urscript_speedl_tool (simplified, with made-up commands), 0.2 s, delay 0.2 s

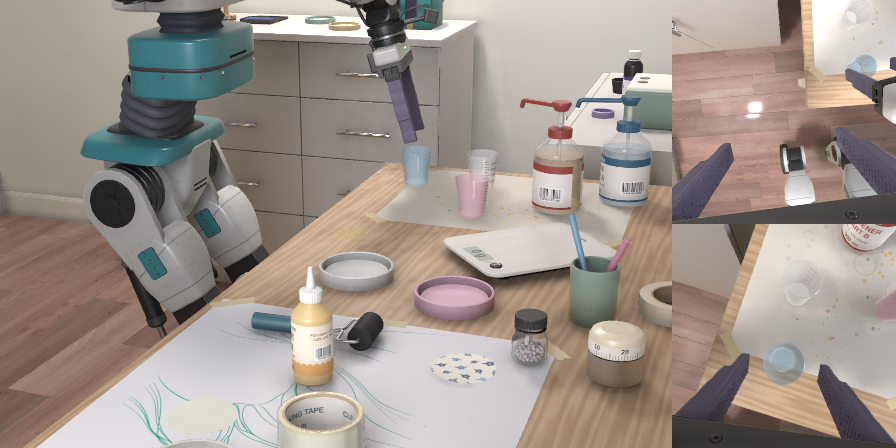R 136 444 1850, 26 97 -5, -21 0 -98, 85. L 129 268 2062, 0 100 0, -31 0 -95, 128. Camera 1297, -1 32 95, 100 2 0

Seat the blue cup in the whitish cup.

right: speedl(in_tool([-0.006, 0.001, 0.076, 0.00, 0.00, 0.00]), a=5)
right: rq_move(110)
left: speedl(in_tool([0.000, 0.000, 0.000, 0.00, 0.00, 0.00]), a=5)
left: rq_move(0)
